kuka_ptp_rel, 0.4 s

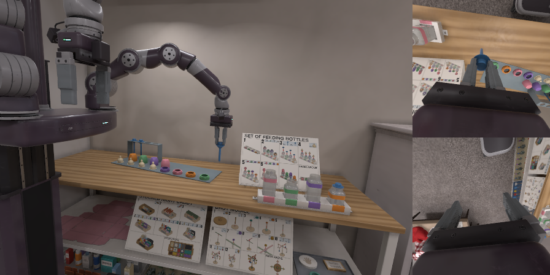R joints 12 -9 19 116 0 54 -12, 328 -247 441, 0 0 -100, 0 100 0, 94. L joints 15 51 15 63 -5 50 73, 558 339 260, 1 7 -100, -100 9 0, 23. Torso joints 864. Base. Camera 667 -681 455, -17 97 -17, 98 18 5

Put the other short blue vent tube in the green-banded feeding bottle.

R: PTP_REL {A1 0.00, A2 -0.15, A3 0.00, A4 0.13, A5 0.00, A6 -0.01, A7 0.00}
L: PTP_REL {A1 0.03, A2 -0.18, A3 0.08, A4 0.19, A5 0.01, A6 -0.12, A7 -0.03}
L: GRIP(20.6)
SET_base({forward 90.1, left -1.5, turn_left 0.08})
